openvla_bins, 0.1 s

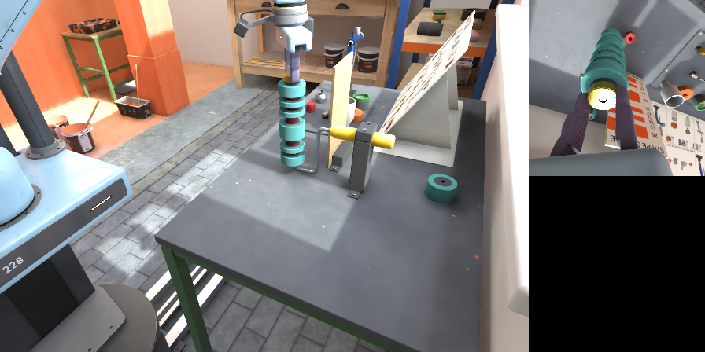R 52 -216 670, 6 81 58, -18 -56 81, 30. Camera 452, -5 -81 -58

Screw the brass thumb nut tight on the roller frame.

129 128 128 129 139 137 0
